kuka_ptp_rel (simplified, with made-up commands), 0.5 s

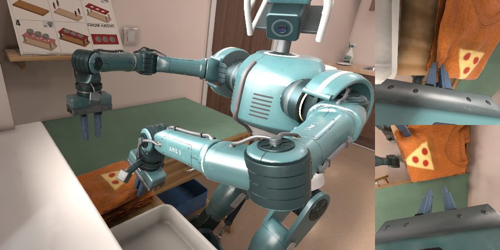R joints 92 29 -85 76 90 -95 -61, 554 -151 190, 3 1 -100, 95 31 3, 24. L joints 87 25 -102 101 82 -57 96, 449 -7 66, 12 -33 -93, 29 -89 36, 7. Torso joints 353. Base. Camera 585 549 516, -40 -83 -39, -91 41 7

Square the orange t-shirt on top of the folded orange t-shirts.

L: PTP_REL {A1 0.09, A2 -0.69, A3 -0.18, A4 1.36, A5 -1.11, A6 -0.60, A7 2.31}
L: GRIP(4.8)
